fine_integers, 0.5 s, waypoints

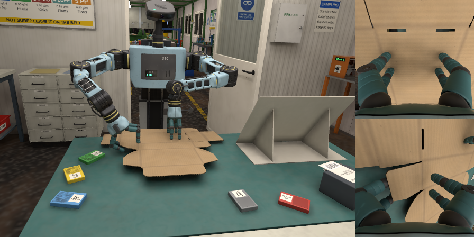R 579 -150 891, 0 50 -87, 0 87 50, 57, tips 19 -37 119, 19 36 119, -19 36 119, -19 -37 119. L 444 47 879, 12 0 -99, 99 -1 12, 93, tips 18 55 131, 19 -55 131, -19 -54 131, -19 53 131. Base. Camera 1522 -133 1347, -93 17 -34, 16 99 4
57852,-15039,89066,26,30329,8136,5692,1854,-3669,11860,1857,3643,11903,-1857,3644,11903,-1857,-3687,11872,44434,4722,87943,21721,21502,1272,9342,1831,5481,13113,1857,-5481,13101,-1857,-5406,13129,-1857,5344,13095,0,0,0

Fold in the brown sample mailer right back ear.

57468,-12657,90464,31,30898,5836,2641,1854,-2107,11354,1857,1465,11133,-1857,1466,11133,-1857,-1458,11109,44583,4722,86628,22519,22291,-395,9244,1874,5325,13128,1857,-5532,13064,-1857,-5527,13121,-1857,5342,13197,5,-15,1
